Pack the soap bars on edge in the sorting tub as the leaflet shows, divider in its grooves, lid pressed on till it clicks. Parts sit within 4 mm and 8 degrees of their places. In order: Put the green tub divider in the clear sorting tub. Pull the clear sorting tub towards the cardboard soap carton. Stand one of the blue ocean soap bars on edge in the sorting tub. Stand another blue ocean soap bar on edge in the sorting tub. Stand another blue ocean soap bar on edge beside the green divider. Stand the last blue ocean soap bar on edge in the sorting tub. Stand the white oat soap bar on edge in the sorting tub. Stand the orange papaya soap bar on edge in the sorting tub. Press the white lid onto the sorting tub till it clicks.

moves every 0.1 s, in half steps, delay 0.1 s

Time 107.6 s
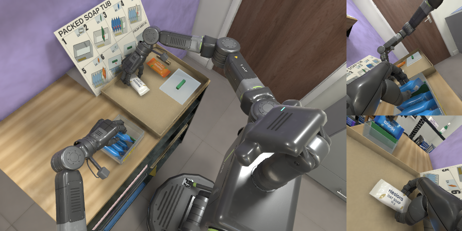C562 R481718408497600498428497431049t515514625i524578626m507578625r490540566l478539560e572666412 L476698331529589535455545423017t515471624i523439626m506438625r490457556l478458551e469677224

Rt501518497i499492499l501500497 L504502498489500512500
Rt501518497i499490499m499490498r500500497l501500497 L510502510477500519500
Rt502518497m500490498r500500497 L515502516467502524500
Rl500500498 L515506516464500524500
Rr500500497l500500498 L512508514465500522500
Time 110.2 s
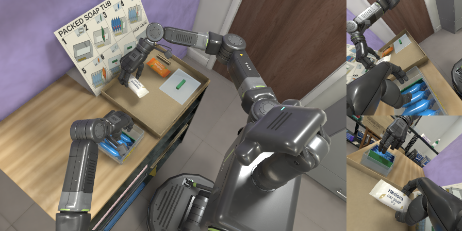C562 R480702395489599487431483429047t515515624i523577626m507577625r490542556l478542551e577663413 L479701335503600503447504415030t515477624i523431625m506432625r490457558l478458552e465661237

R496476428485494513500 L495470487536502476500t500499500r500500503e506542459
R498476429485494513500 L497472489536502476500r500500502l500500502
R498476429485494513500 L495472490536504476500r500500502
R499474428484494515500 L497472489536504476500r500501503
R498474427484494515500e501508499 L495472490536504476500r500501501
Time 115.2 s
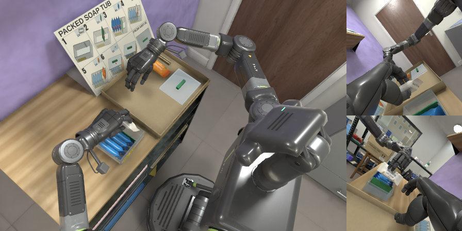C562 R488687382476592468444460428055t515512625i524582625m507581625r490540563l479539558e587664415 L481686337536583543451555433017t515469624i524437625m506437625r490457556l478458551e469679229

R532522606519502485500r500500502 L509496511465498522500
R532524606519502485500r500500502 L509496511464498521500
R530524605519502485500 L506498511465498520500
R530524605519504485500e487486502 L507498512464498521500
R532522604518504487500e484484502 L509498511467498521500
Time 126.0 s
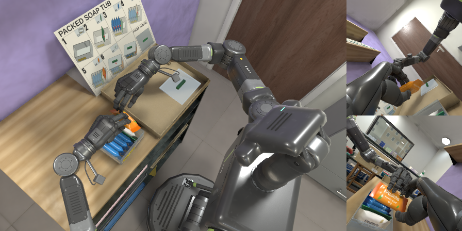C562 R480682352466583455447444436040t515519624i523574625m506575625r490540565l479539559e580668413 L480686336549559564463581454017t515471624i523439626m507438625r490459557l478459551e475692228

R552508546504536484500t500497501i501498500m500497501r500500503l500500502 L513500518464494515500e469434504
R551512545502536483500t499494503i501499501m500498502l500500503 L513500521462492517500
R551512545502538483500t499496502m500501502r500500503 L512498519462492517500
R550512544502538483500t500509498i500496499m500497499r500500498l500500499 L513500518465492517500
R551512545502538483500t500501500i500499500m500499500r500500501l500500501 L512506517469492515500
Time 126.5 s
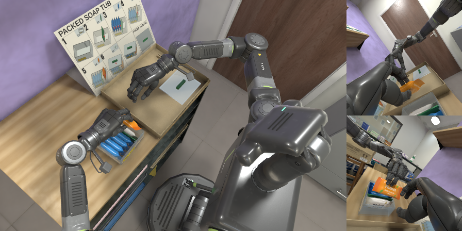C562 R492684364465588467425453454029t515525624i524569625m506570625r490540566l479539559e599659415 L482687340538580546458559432017t515471624i523439626m507438625r490457556l478459551e469678229

R550512544502538483500t500497500r500500501 L510518512475494512500
R548512545504538481500l500500501 L506526508483496509500
R550512544504538481500 L503530503
R548512545504538481500 L500522497
R551512545504538484500
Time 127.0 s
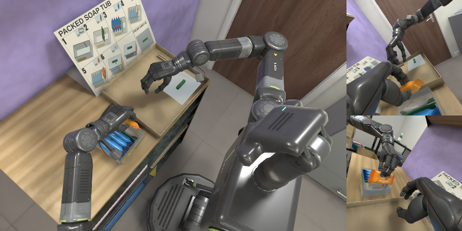C562 R504688376470593480408466479028t515525624i524568625m506569625r490540566l479539560e615654412 L483692342529590532456542420017t515471624i523439626m507438625r490457556l478459551e467670234

R550512544504538484500
R550512546504538481500
R548512545504538481500 L501498499
R548514545504538481500
R548514545502538483500
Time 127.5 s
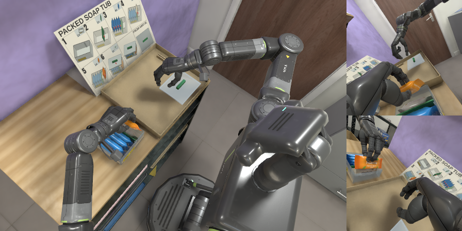C562 R516691388478597490403479509028t515525624i524568625m506569625r490540566l479539560e626650408 L483694342529590532456542420017t515471624i523439626m507438625r490457556l478459551e467671233

R548512545502538483500
R548512548504538481500
R547512547504538481500
R545514545502536483500e515504492
R545518542504536484500e512504493
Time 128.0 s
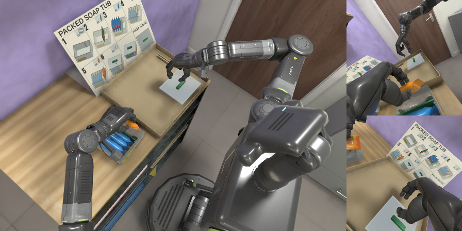C562 R528695400491600497408492539028t515525624i524568625m506569625r490540566l479539560e633648405 L483694342529590532456542420017t515471624i523439626m507438625r490457556l478459551e467672233

R538528536504530487500e505498494
R526544525502520489500e503498500
R515550514501512493500e499498501
R504544504e496500502 Le499492501
R503532500
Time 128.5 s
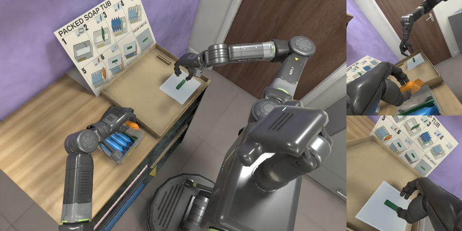C562 R536703408500600500418500558028t515525624i524568625m506569625r490540566l479539560e634648404 L483694342529590532456542420017t515471624i523439626m507438625r490457556l478459551e467672233

hold
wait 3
R500498497
hold
L499496499
hold
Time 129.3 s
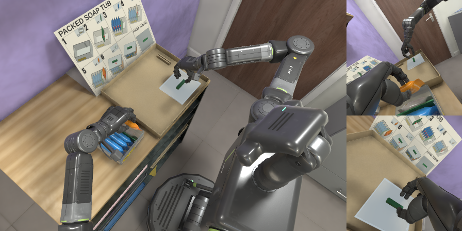C562 R536708409500600500419500559028t515525624i524568625m506569625r490540566l479539560e634648404 L483694342529590532456542420017t515471624i523439626m507438625r490457556l478459551e467671233

hold
L500498497
Li499509498m499508497
hold
R500502497 L501502496504498501500
R500508497 L501508493507498501500
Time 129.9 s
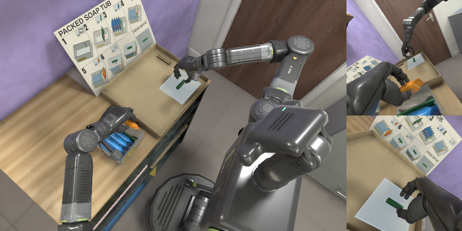C562 R536708409500600500419500559028t515525624i524568625m506569625r490540566l479539560e634648404 L483694342529590532456542421017t516471624i524439626m506439625r490457556l478459551e467671233

R501518496 L501512493
R501526496 L501514496
R501530496 L500510500
R501530496t500502501i500497500m500497500 L496508502501500501500
R500524494t500504501i500495500m500495500 L499506499503500506500
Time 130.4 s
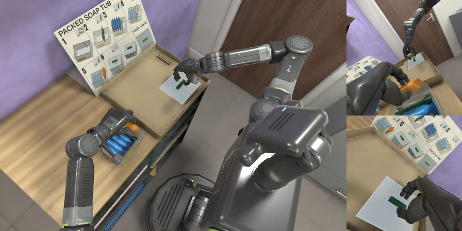C562 R536713408501600500419500559028t515525624i524568625m506569625r490540566l479539560e633648405 L483697342528589535457544421017t516471624i524439626m506439625r490457556l478459551e468673232

R500516494t500504500i500495500m500495500 L503506494507500510500
Rt500506500i500495500m500495500 L502506489507500510500
Rt500505500i500495500m500495500 L501504490503500508500
Ri500495500m500495500 L504502498489500512500
Rt500505500i500494500m500495500 L510502510475500518500
